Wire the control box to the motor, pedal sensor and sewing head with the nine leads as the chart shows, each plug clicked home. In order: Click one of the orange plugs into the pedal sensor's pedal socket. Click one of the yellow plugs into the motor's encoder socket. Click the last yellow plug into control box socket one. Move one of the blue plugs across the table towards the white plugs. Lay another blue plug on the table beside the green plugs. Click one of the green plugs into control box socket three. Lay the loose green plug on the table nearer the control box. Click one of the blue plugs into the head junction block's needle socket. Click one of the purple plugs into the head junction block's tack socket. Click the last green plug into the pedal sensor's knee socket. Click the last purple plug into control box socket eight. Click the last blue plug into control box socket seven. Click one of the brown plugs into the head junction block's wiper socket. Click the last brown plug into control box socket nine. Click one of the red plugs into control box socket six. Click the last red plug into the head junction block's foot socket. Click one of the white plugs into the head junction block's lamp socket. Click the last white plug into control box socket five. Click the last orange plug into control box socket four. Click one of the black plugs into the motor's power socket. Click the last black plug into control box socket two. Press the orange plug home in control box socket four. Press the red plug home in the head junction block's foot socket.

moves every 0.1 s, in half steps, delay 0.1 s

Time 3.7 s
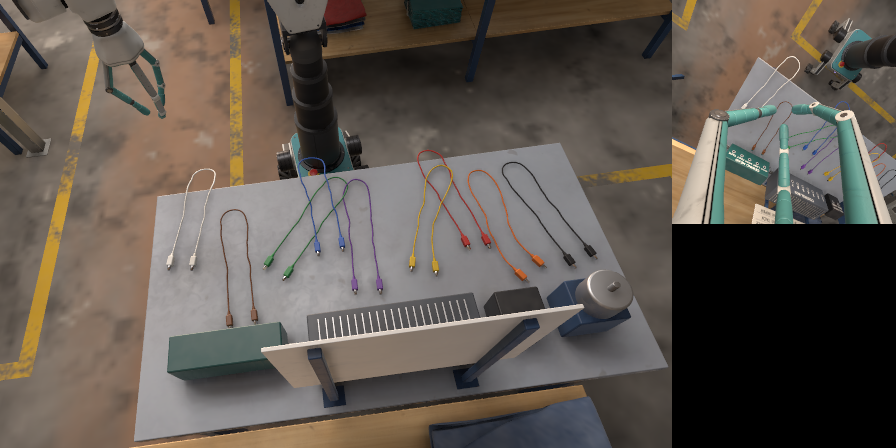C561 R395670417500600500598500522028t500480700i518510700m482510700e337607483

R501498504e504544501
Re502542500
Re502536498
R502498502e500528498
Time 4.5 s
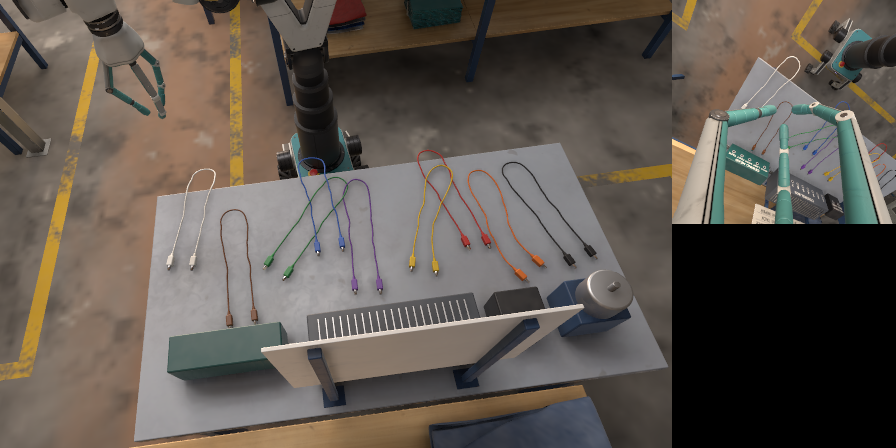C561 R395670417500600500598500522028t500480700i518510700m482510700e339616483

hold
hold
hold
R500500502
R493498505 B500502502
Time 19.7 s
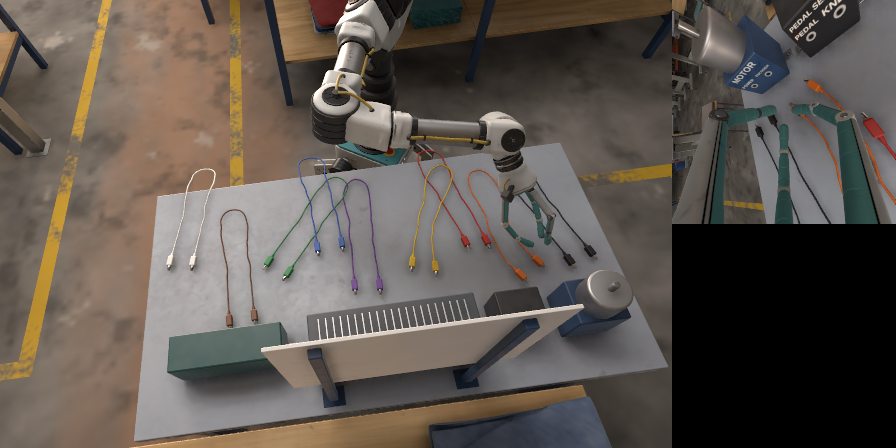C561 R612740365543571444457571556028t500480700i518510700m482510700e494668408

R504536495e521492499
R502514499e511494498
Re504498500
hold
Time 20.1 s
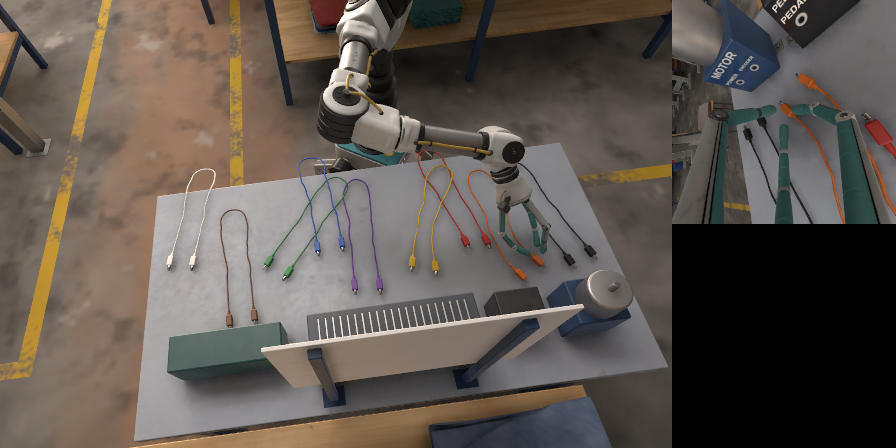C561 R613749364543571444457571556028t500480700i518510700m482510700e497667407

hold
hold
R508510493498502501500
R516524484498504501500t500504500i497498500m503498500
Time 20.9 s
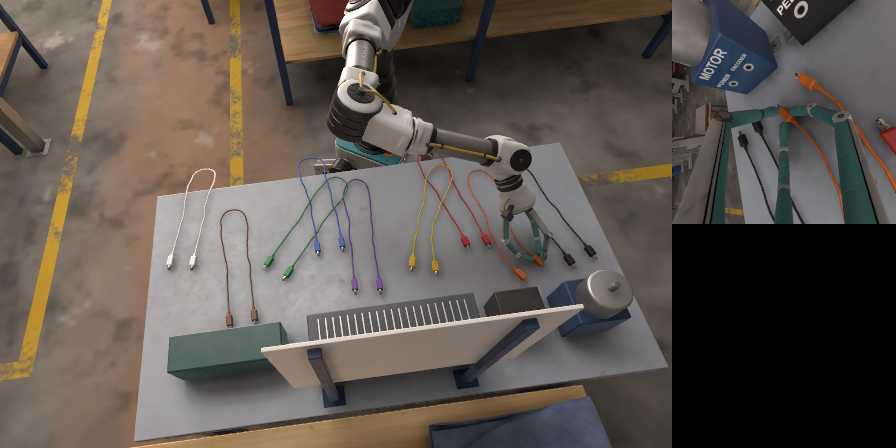C561 R615755361542571443458571557018t500485700i514508700m487508700e504665407

R499502503t500506500i499500500m501500500
Rt500502499i496499499m504499499
Rt500508496i487494495m513494495
Rt500515493i478489490m522489490
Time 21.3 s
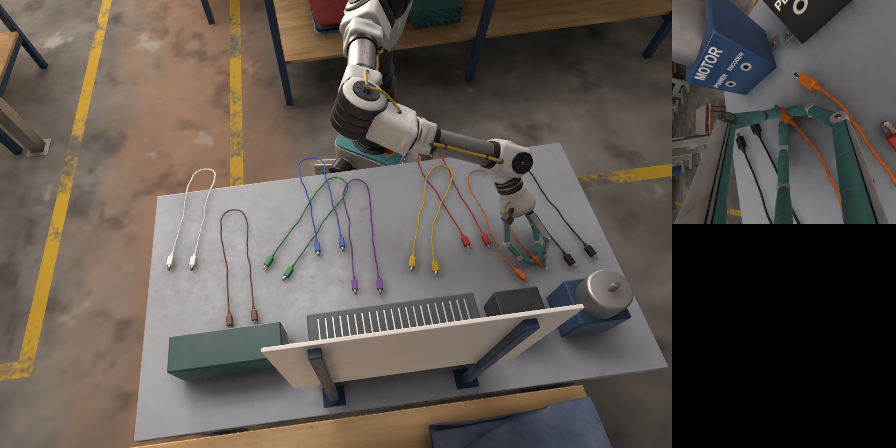C561 R616756360542570443458571556012t500490699i512505700m488505700e505664407

Rt500519492i473487488m526487488
R499496503
R499480503t500516494m526488488
R498460504500504500500i474488488
R495432503497514499500t500513496i473488488m527488488
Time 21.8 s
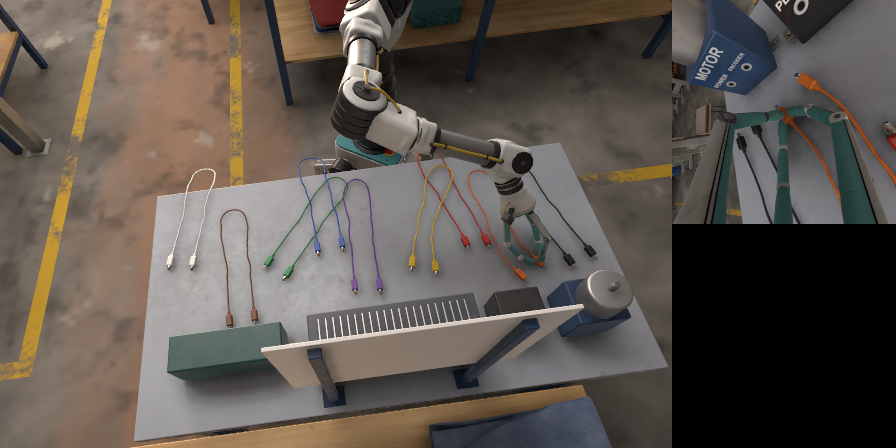C561 R616755360542570443458571556007t500494697i511505699m489504699e505664407

R488414503494526497500
R470412497491536496500
R452424489488540495500
R432448480488542495500t500512495i472488487m528489487
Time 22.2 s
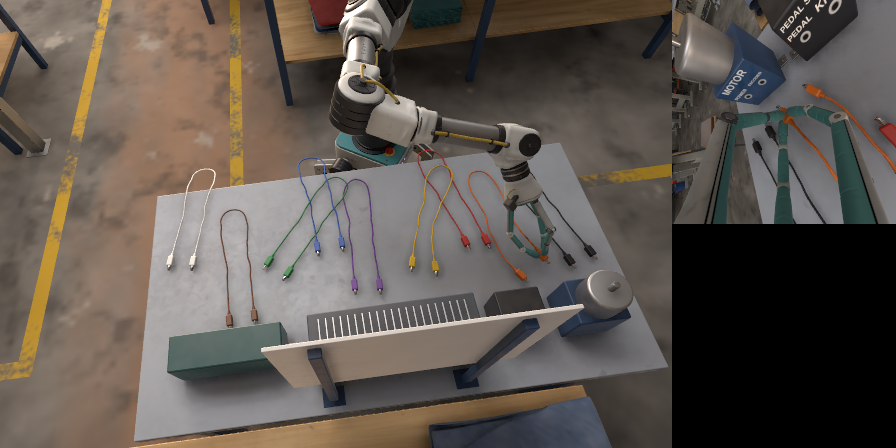C561 R613743359535568436466573559007t500495697i511505699m489505699e504660407

R423478471486542496500
R425510459486542496500
R438532450486538496500t500511496i472490488m528489488
R462542451491528496500
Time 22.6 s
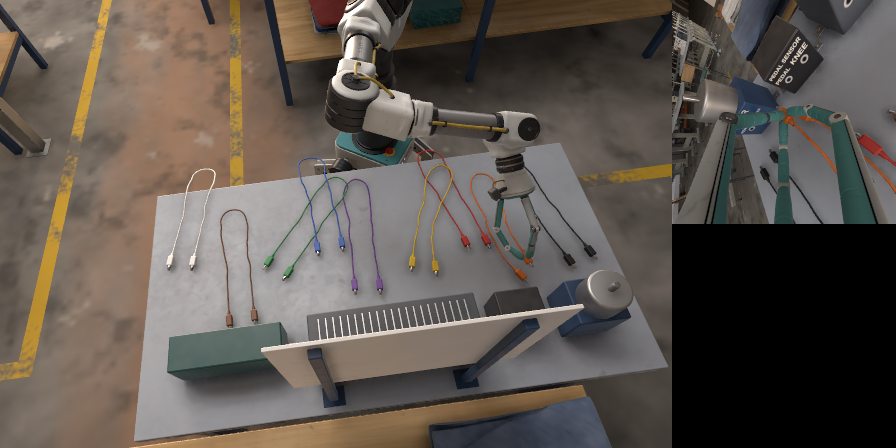C561 R600737354520562424483578560007t500495697i511505699m489505699e502660408

R483540459495518499500
R496524477
R499510491i472490488m528490488
hold
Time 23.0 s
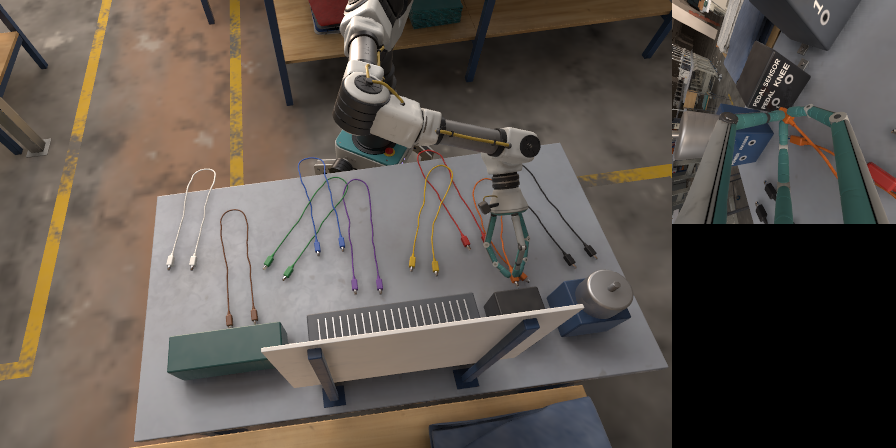C561 R595744345510559420492581558007t500495697i511505699m489505699e507661407

hold
R500496493502500499500e499508498
R501496486504500500500t500510497i471491488m529491488e499508498
R500496481e501510497
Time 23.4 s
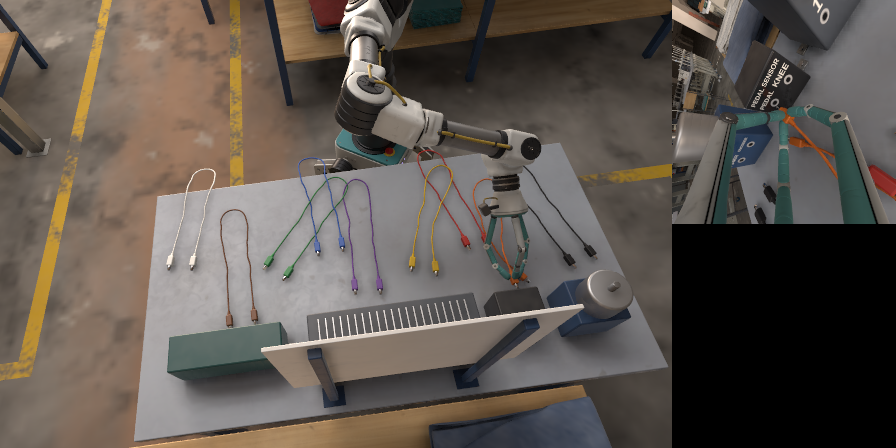C561 R595745345510559420492581558007t500495697i511506699m489505699e507661407

R502496483
R501496486
R502496487
R500496493t500508497i471491487m529491487
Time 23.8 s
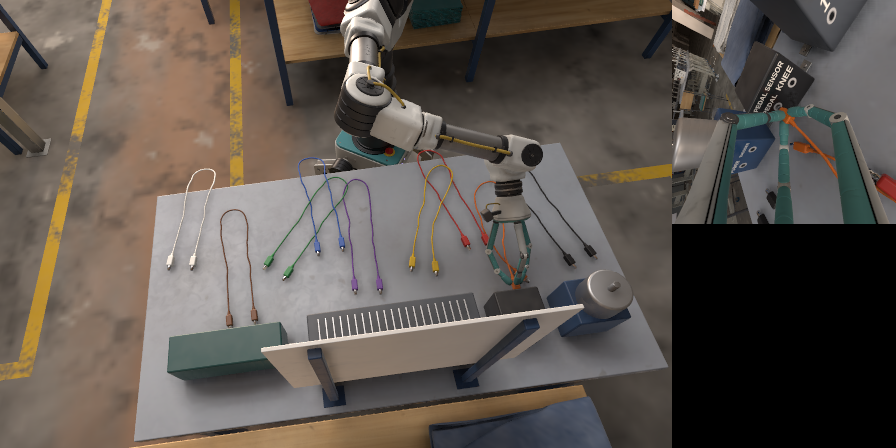C561 R595745341510561421492580560007t500496697i511506700m489506700e507662407

hold
hold
R500496488t500510496i464486482m536487482
R499494479t500514494i458483478m541483478
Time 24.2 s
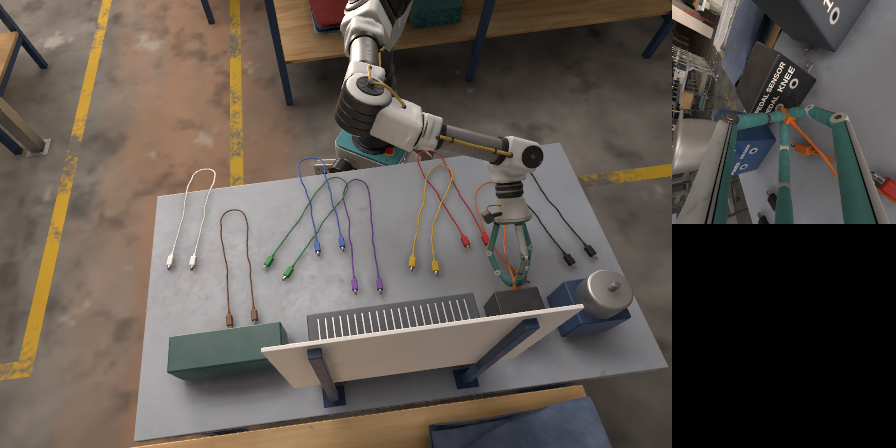C561 R596745341510561421492580560007t500497697i511507700m489507700e507662407

R497494476t500515494i457482477m542483477
R495494480t500514494i459484478m541484478
R496494481t500512495
R499494482
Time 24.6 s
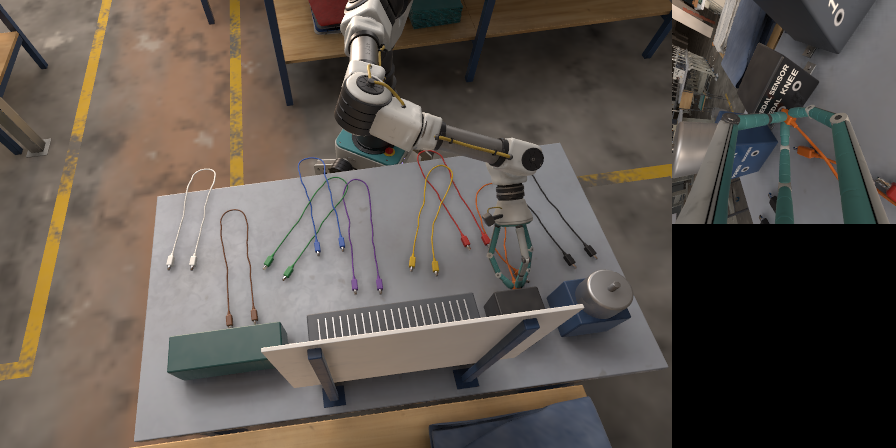C561 R596744339510561421492579560006t500499696i511508699m490508699e507662407

R503498485t500510496
R505500488
R502500492t500509497i459483478m541483478
R498498492
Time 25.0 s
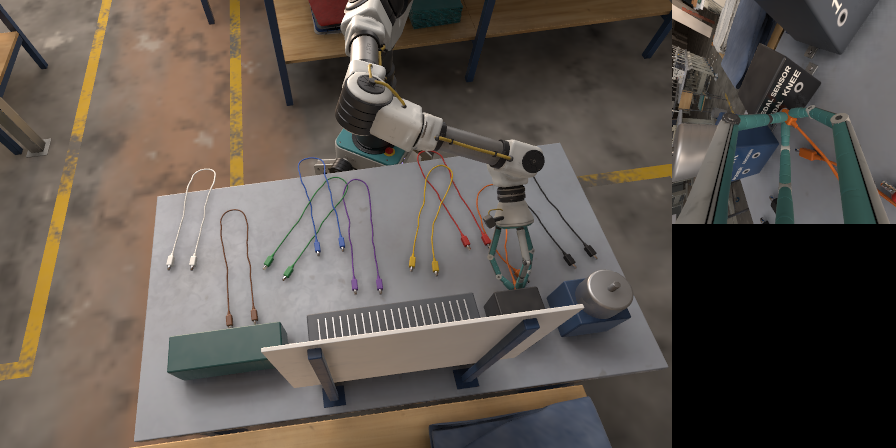C561 R596744338510561422492579561006t500500696i511509699m490509699e508661407

R497498490
Rt500508497i458483478
hold
Rm542483478
hold
R498498492t500506499i459485479m541485479
R498498501t500503500i462486481m538486481
R499498510t500502499i472489487m528489487
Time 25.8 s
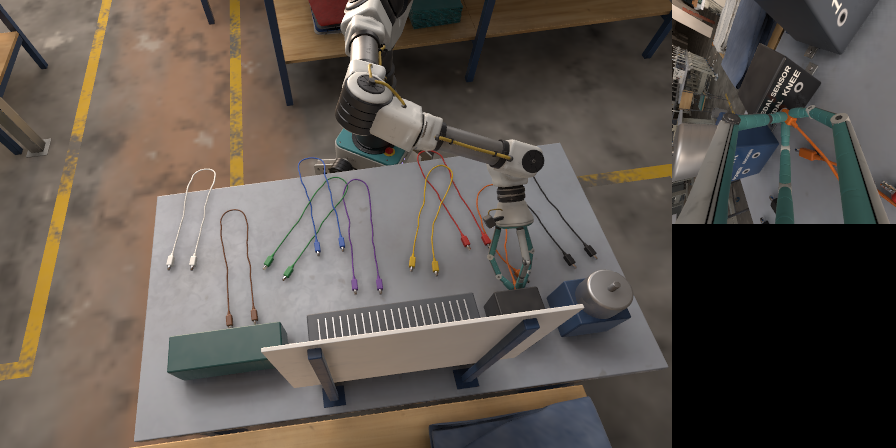C561 R596744338510561421492579561006t500499696i511509699m489509699e508662407

R498498513t500501499i490497497m510497497
Rt500501499i500501500m500501500
R497496511t500501499i501502500m499502500
R497496511t500500499i501502500m499502500
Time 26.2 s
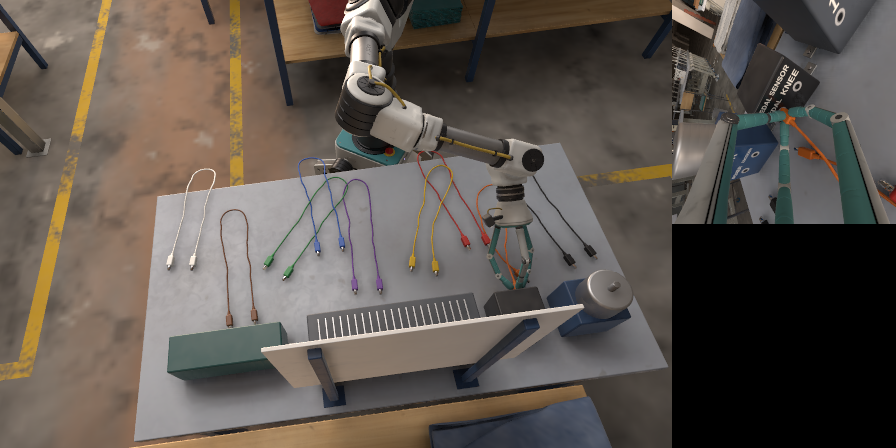C561 R596744338510560421493580560009t500497697i512508700m488508700e508661407

R499496510t500499499i501502499m499502499
R500494507t500493500i504503499m497503499
R500490507t500485502i506503500m493504500
R499484510i505501500m495502500
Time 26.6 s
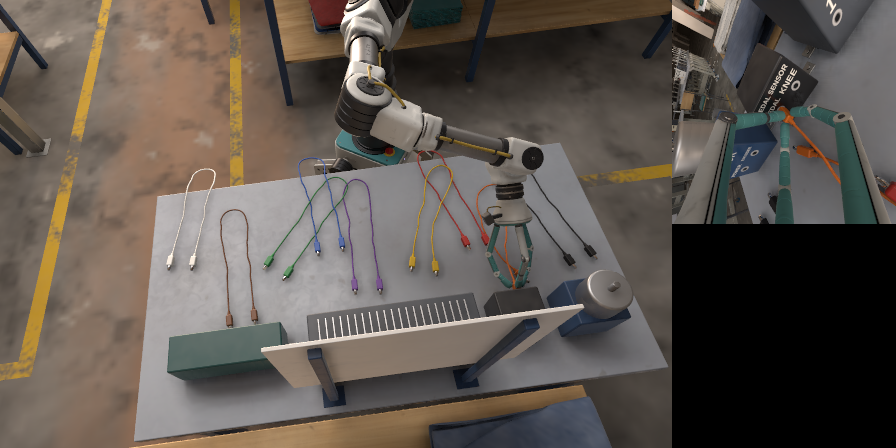C561 R595744340510560421492580560014t500494696i514510699m486510699e507661407

R494472522t500492502i502499500m498499500
R488460535t500497501m501498500
R467450554503502501500i499499500
R442448567505504501500m501499500
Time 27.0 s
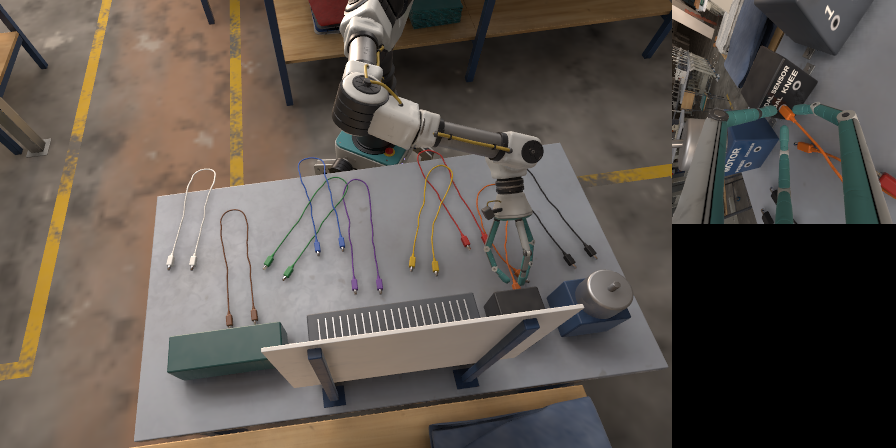C561 R595741342510560421492580560029t500481699i519511699m481511699e505661407

R418458569507506500500
R400470566507508500500
R390484558510508501500
R385494554510508501500
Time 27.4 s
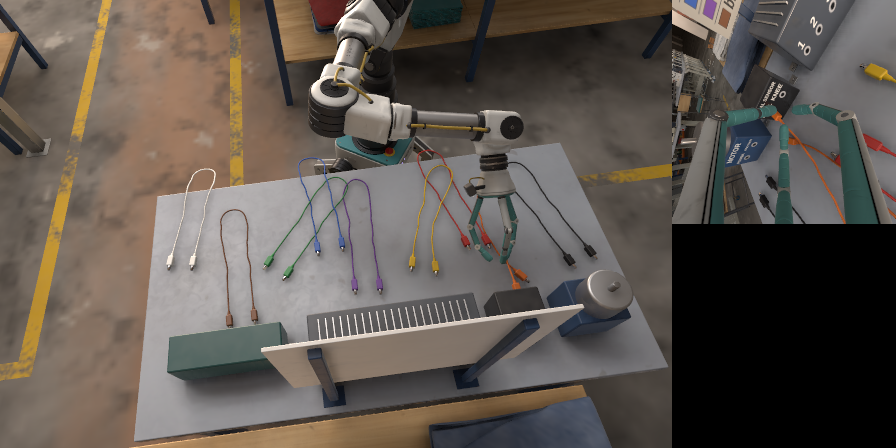C561 R582734354508563423494577563028t500480699i518510699m482510699e490666409

R382506548510508501500
R386520544508508502500e399640557
R403544532508508502500
R424566517506508503500
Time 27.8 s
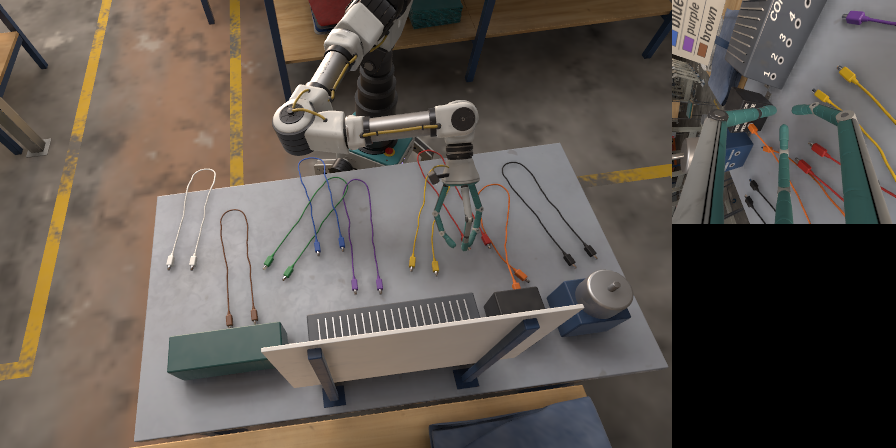C561 R562735362505568427496573568028t500480699i518510699m482510699e469689417

R453572502
R476564495
R491540496
R499518498
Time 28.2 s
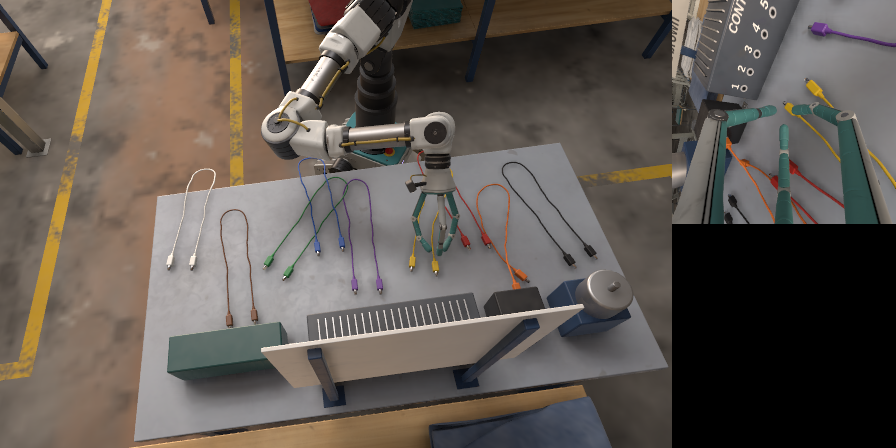C561 R552747364502570429498571570028t500480699i518510699m482510699e462700424

hold
R499498503502500499500
hold
R499496503
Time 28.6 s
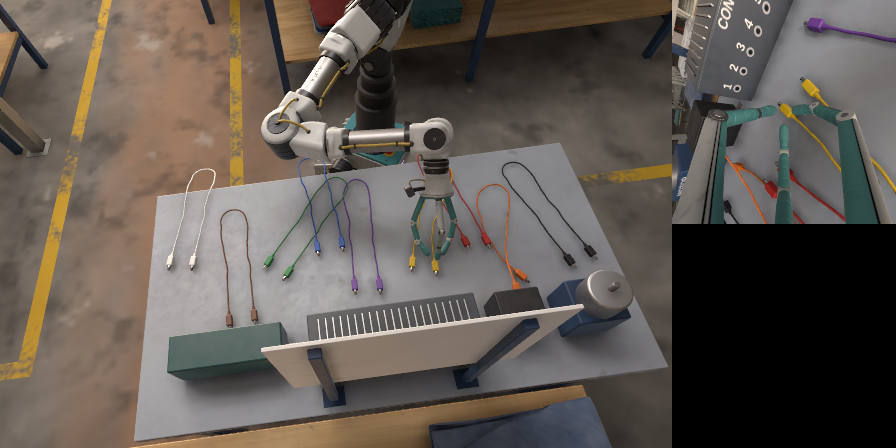C561 R552749363502570429498571570028t500480699i518510699m482510699e461700424

R500498500
R501508490
R503522477t500501500i498499500m502499500
R504532475499502498500t500504500i497498500m504498500
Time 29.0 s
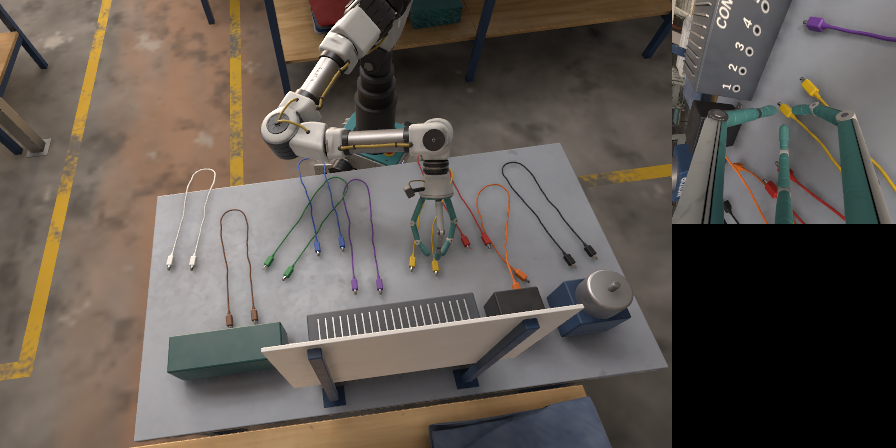C561 R552750363502571429498571571028t500480699i518510699m482510699e461701424

R501534478i497498500m504498500
R500524488t500504500i497498500m504498500
R498510497t500504500i497498500m504498500
Ri497498500m504498500
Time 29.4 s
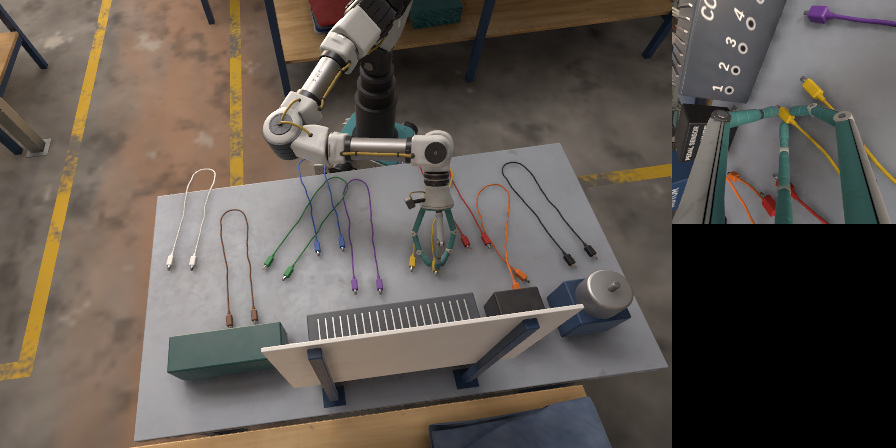C561 R552755358501571429499571571019t500484699i514508699m486508699e462700423

Rt500504500i500501500m500501500
Rt500504500
Rt500500501
Rt500505498i491496497m510495497
R499496503i490495497
R504478502t500506498m511495497e504490495
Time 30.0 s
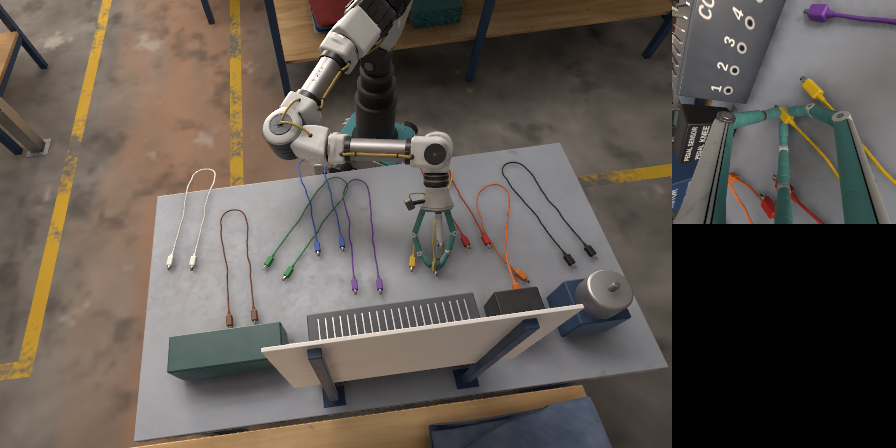C561 R552756358502571429499571571013t500489699i512506699m488506699e462700423

R511452503t500506498i490496497m511495497e510482489
R527418503498498501500t500506498i488495496m513495496e520468479
R543398502496496500500t500506498i485495495m514494495e537450469
R568396502493496500500t500506498i484494495m516494494
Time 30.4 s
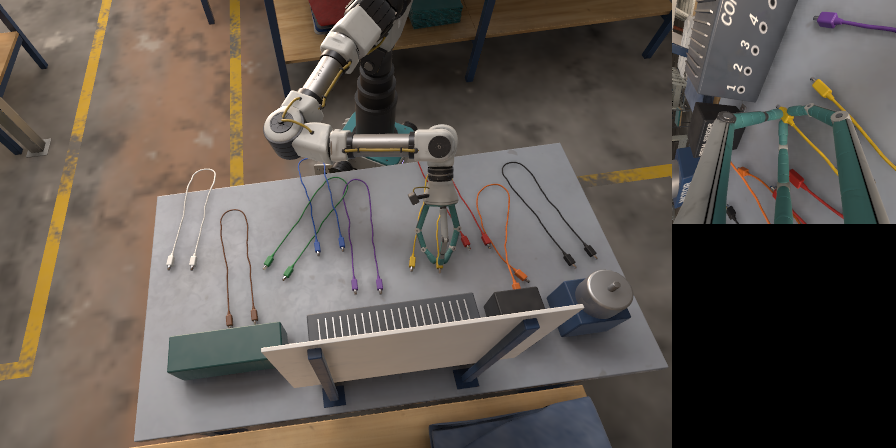C561 R555747358502570429499571570010t500492698i512505699m489505699e464697422

R591408500493496500500t500507497i483493494m517493493
R613432499493496500500t500508497i481493493m519492492
R625454499493496500500t500509496i480492492m520492491
R632472499493494500500t500509497i478491491m522491491
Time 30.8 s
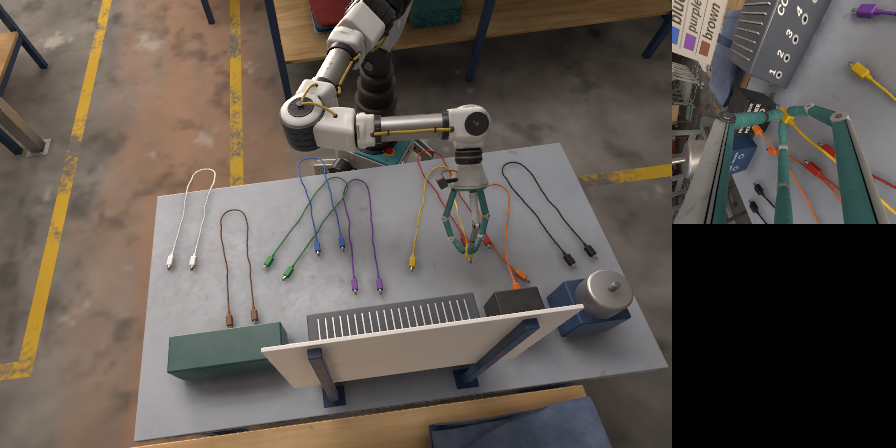C561 R571733357504567426497574567009t500493697i512505699m489505699e476679413

R635482501493494500500t500510496i477491490m523491490e647386481
R637488500492494498500t500510496i475490489m524490489e647420490
R637492500492494498500t500511496i474490489m526490489e645444498
R636500499492494498500m526490488e642464505
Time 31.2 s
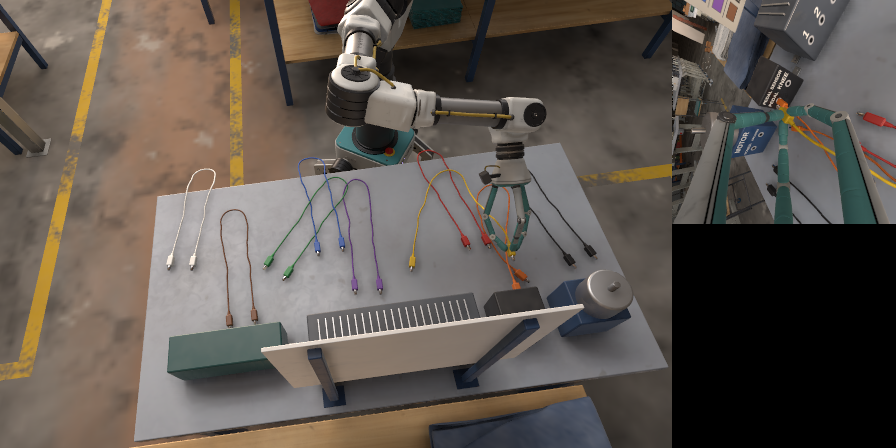C561 R594730356506563423495577563008t500494697i512505699m489505699e502656409

R631512495493494500500e638482509
R614538481493494500500i473490488m527490488
R588564469494494497500
R555572463
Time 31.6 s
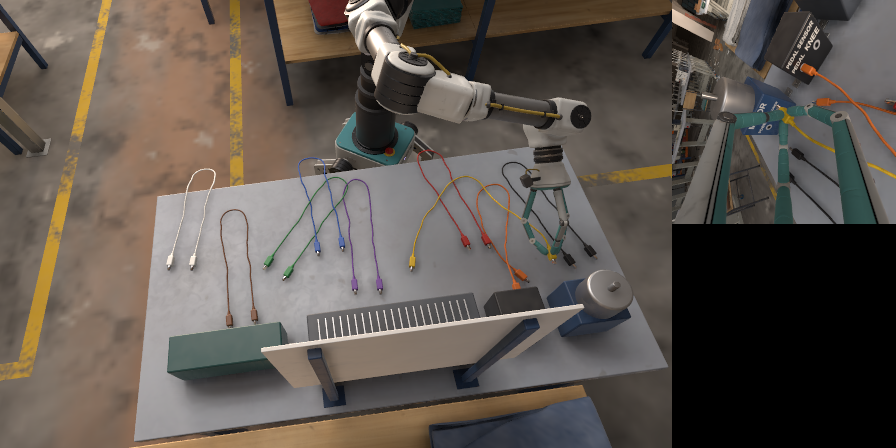C561 R617734354508560420493580560007t500494697i512505699m490505699e528651410

R527564468
R507538480t500510497i472491489
R500516493
R497502499498498501500
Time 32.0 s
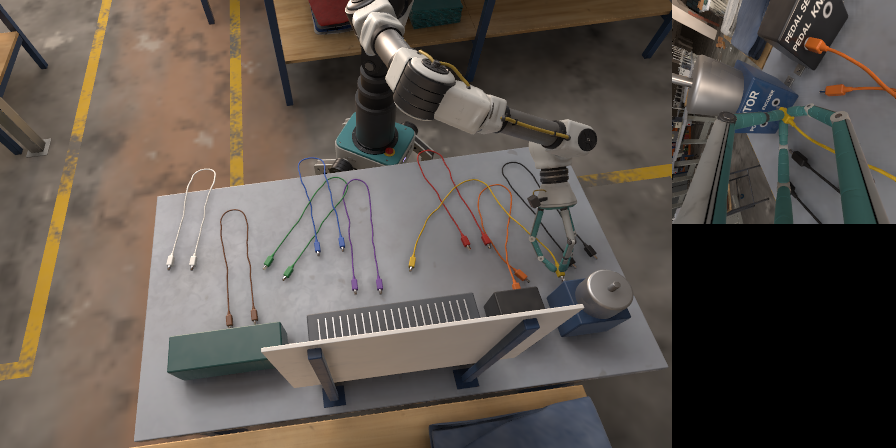C561 R622744349510559420494581559007t500494697i512505699m490505699e537656410

Ri473492488m527491488
hold
R499496503
Rt500509497i473492489m527492489
R499498498499500498500
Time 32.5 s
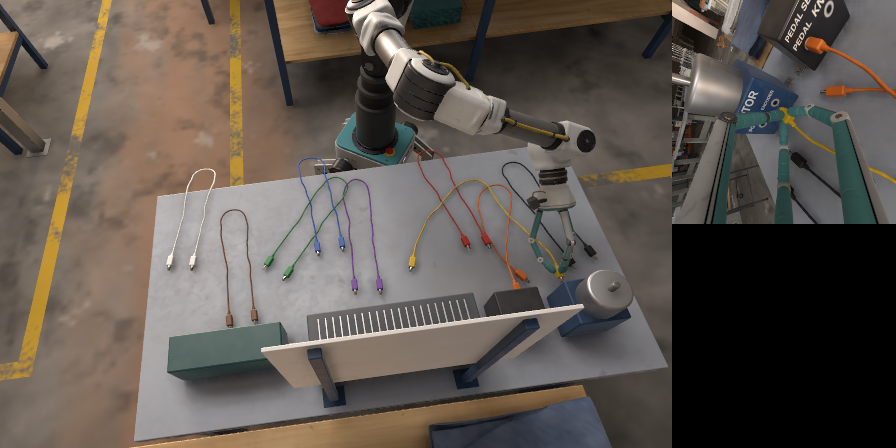C561 R622745348510559420493581558007t500494697i511506699m490505699e537656410

R501500490497498499500
R502502483t500508497m527492488e514502504
R502500483e517496506
R503496485t500507497i472493488e516496507
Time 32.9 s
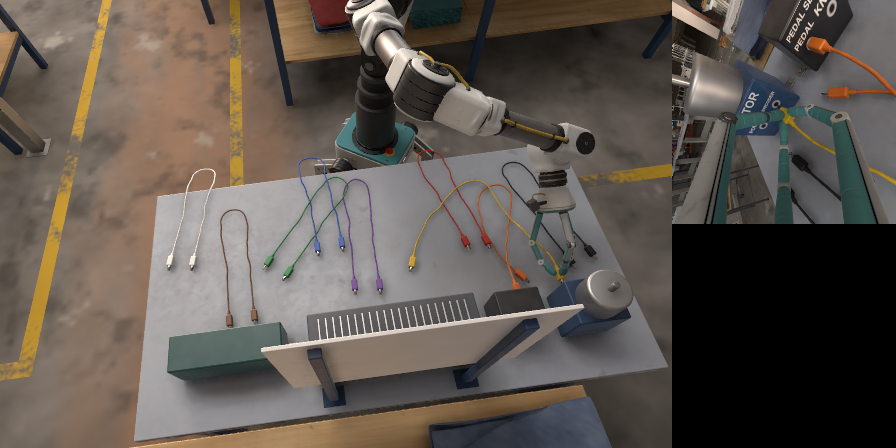C561 R623745346510558419493582557007t500495697i511506699m490506699e538656410

R501496486m528492488
R500496488
Rt500506498
hold
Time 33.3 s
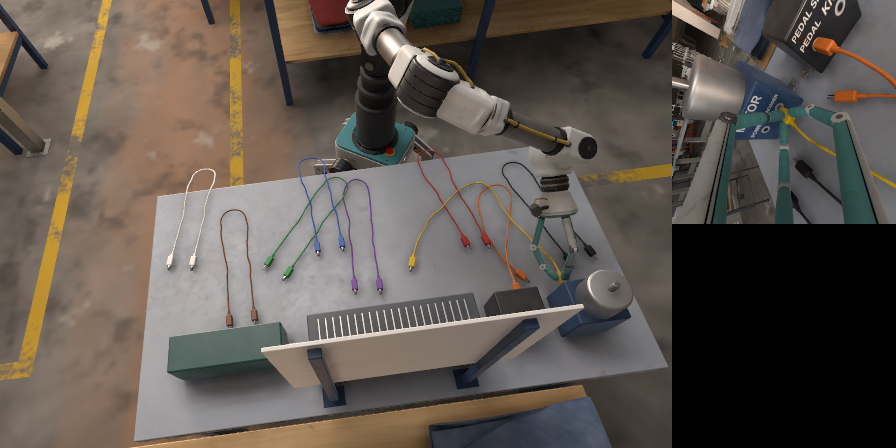C561 R623745344511558419492582557007t500495696i511507699m490507699e539655411

hold
R497496488t500512495i461485480m539486480
R498494478t500514494i459484478m541484478
R496496474
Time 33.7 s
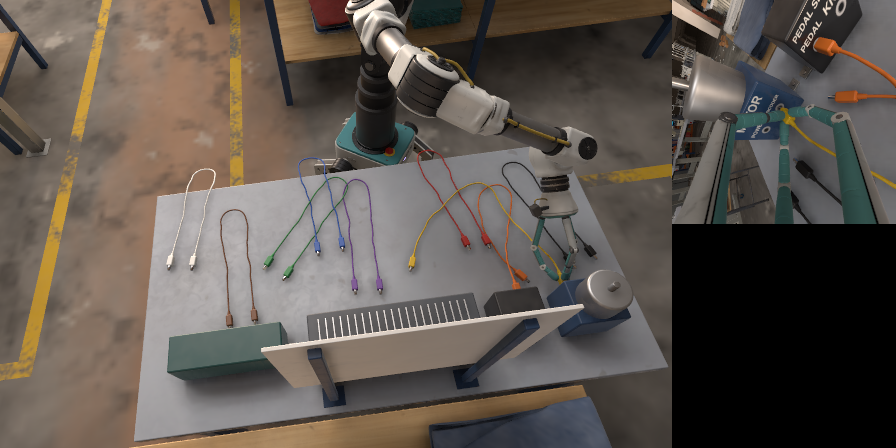C561 R623745344511558419492582557007t500496696i511507699m490507699e539655411

R494496478t500512496i461486481m539485480
R495496480t500510496
R499494482m540485479
R503498485i461485480
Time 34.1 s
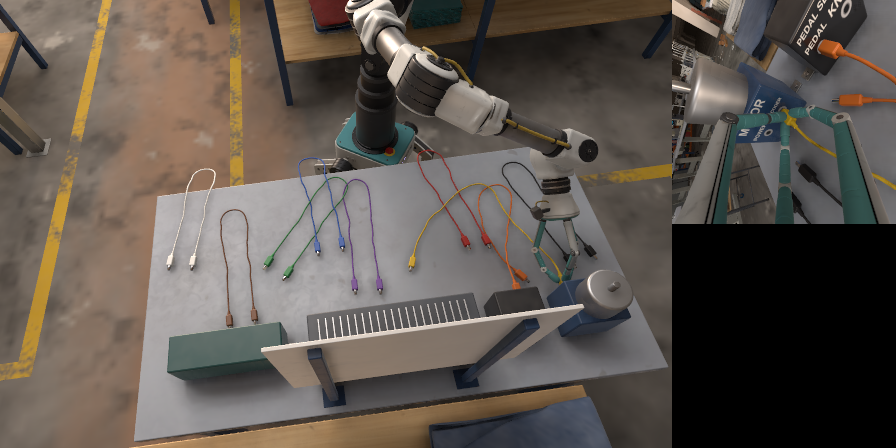C561 R623744342511558419492581558006t500498696i511508698m490508699e539655411

R503498489t500508497
R500500488
R497500490t500507498
R496500489
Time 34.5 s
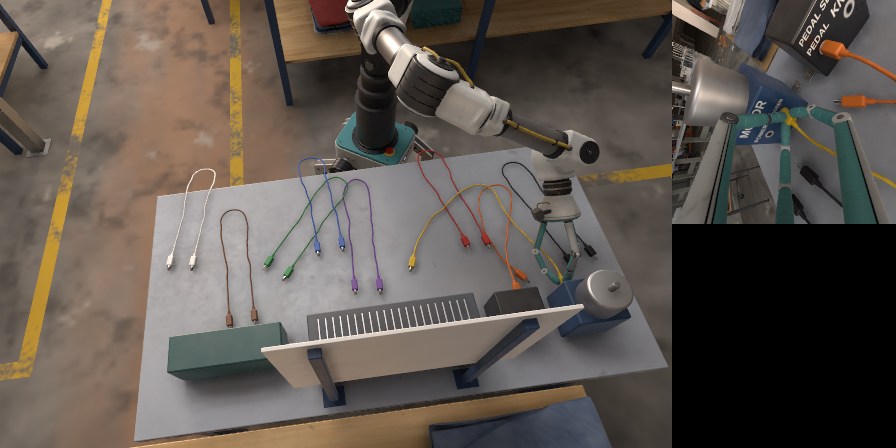C561 R623744341511558420492581558006t500499695i512509698m490508699e539655411

Ri460485480
Rm540485479
Rt500507498
hold
R497500490t500505499i461486481m539486480
R498500501t500502500i463488483m537487482
R497498511t500501500i473490489m527490488
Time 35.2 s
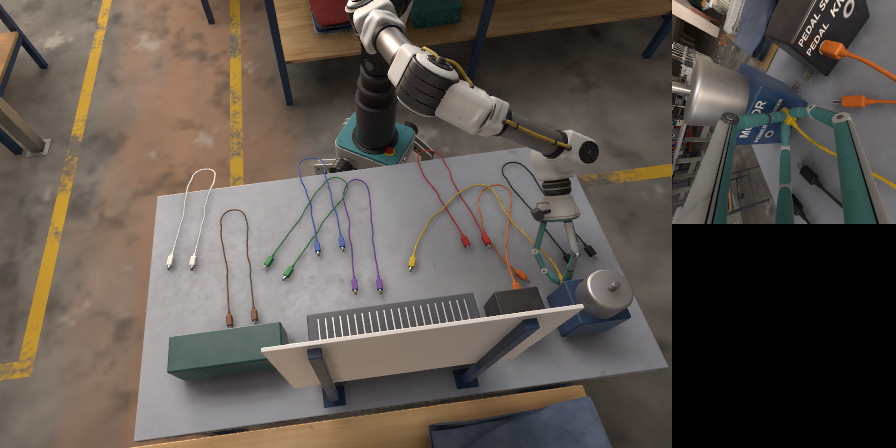C561 R623744341511558419492581558007t500498696i511509699m490508699e539655411

R498498513i490497497m510497497
R498498513t500501499i500501500m500501500
R498496513t500501499i501502500m499502500
R498496513t500500499i501502500m499502500
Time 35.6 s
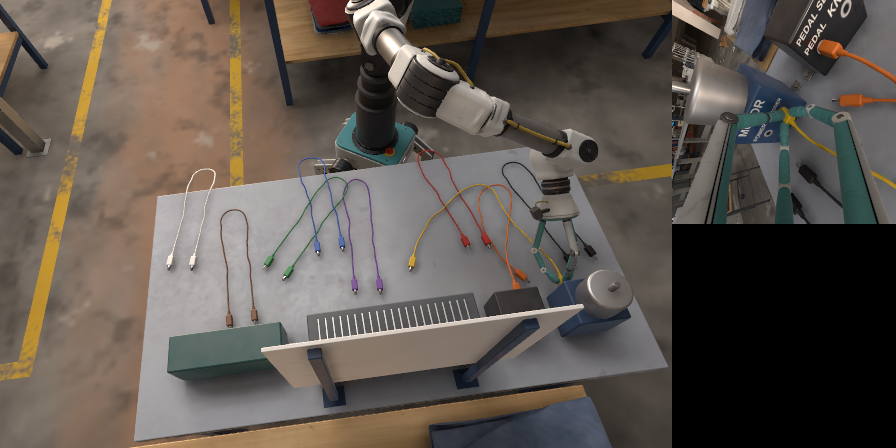C561 R623745342511558419493582557010t500495697i513508699m488508700e539655411

Rt500499499i501502499m499502499
Rt500492501i505504500m496503500
R499490505t500486502i506503500m495503500
R498482508m496501501
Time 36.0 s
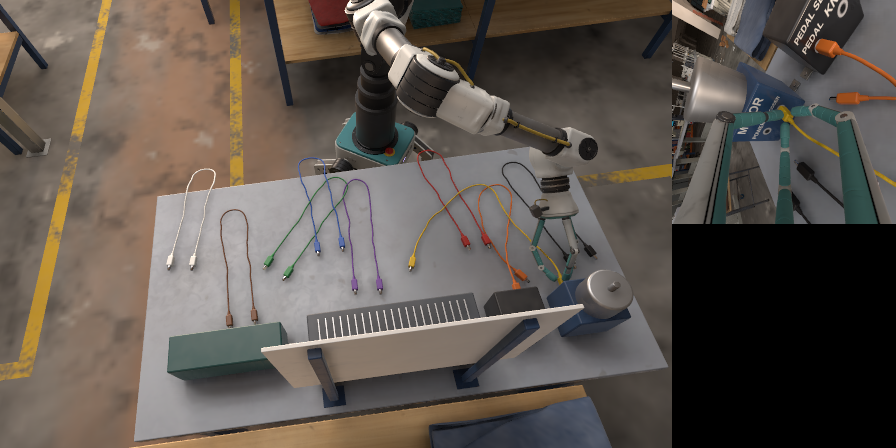C561 R623745343511558419492582557019t500490697i516511699m485511699e539654411

R495466519t500493501i501499500
R487450533t500498501i498498500m500499500
R465436551502504499500t500499501
R438430560502508499500
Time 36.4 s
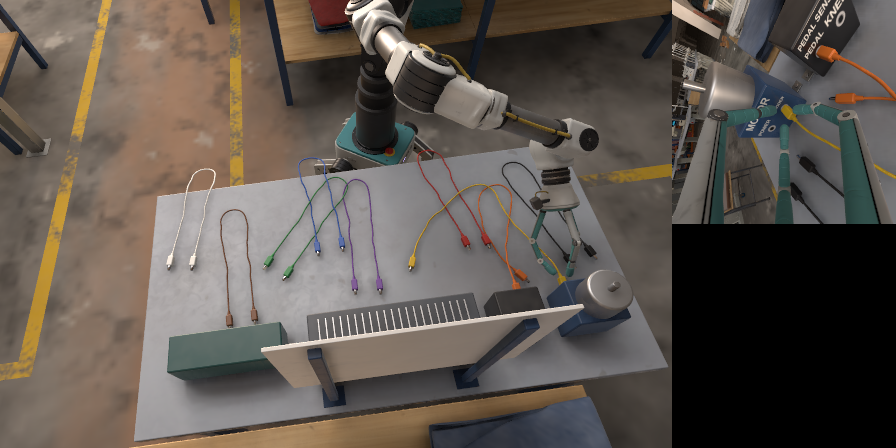C561 R622739347511558419492582557028t500480699i518511699m482511700e537652412

R409442558504514500500e417480493
R389460549507518500500e406496490
R374480539507520500500
R369492533507520500500
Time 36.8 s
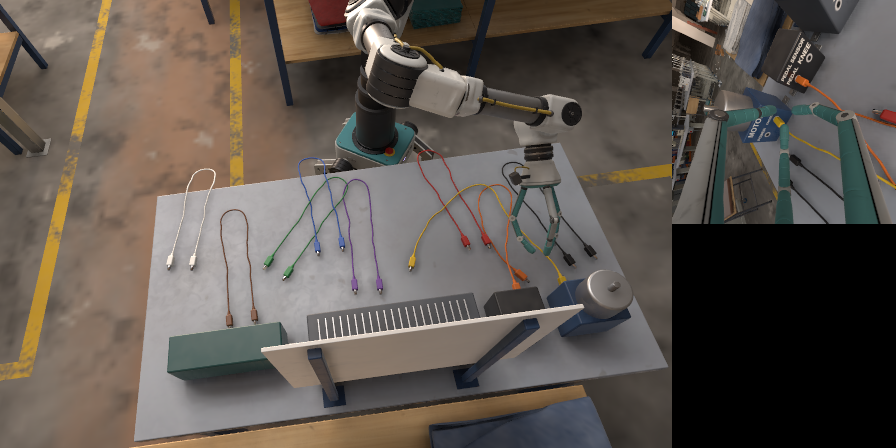C561 R606730356505560420498580560028t500480699i517510699m483511699e523647411

R368496531507520500500
R367496530509522499500
R367496530509522499500
R367498530507522500500e379586504
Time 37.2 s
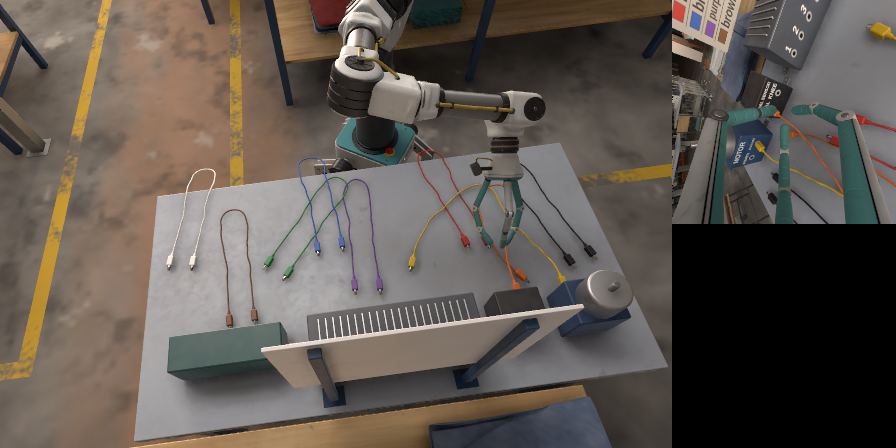C561 R582730361497564423505577564028t500480699i517510699m483511699e504651410

R367498530508520502500
R368500529508520502500
R372512527507520500500
R379530523507520500500e408694549
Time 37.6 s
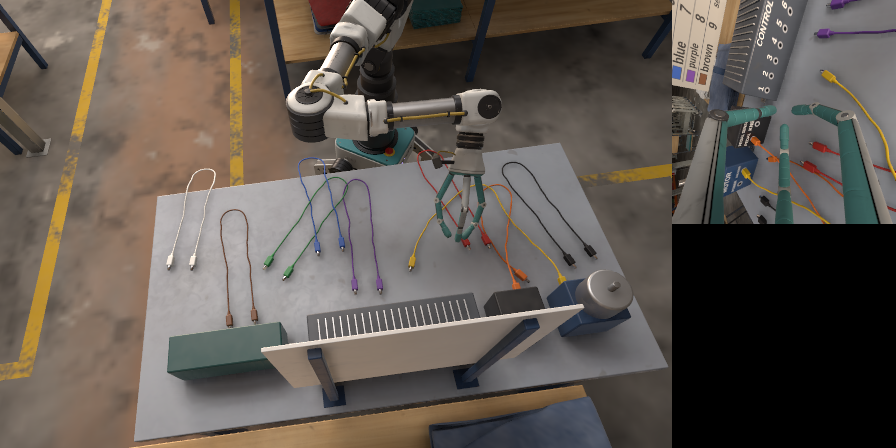C561 R559730366488568427513574567028t500480699i517510699m483511699e481670412

R396562513507520500500e428642552
R418582502505518501500e444568542
R448586494
R474572492499506503500
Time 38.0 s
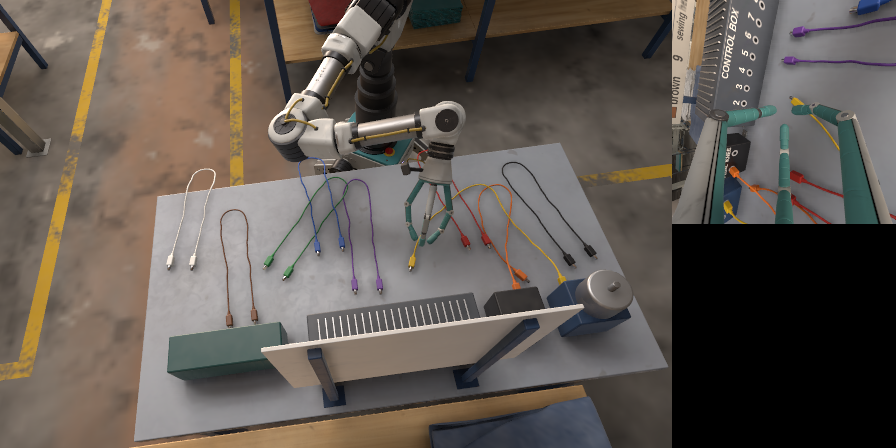C561 R541742368481571432520570568028t500480699i517510699m483511699e467697420

R490546494
hold
hold
hold
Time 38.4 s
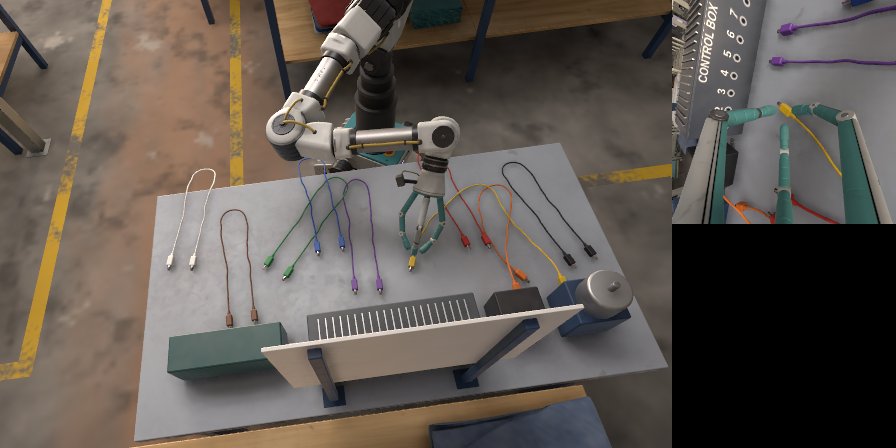C561 R539749366479571432521571567028t500480699i517510699m483511699e465698421

hold
R497508490
R494520478t500502500i499499501m502498500
R491532473t500505500i497498501m504497500
R492534479m504497500
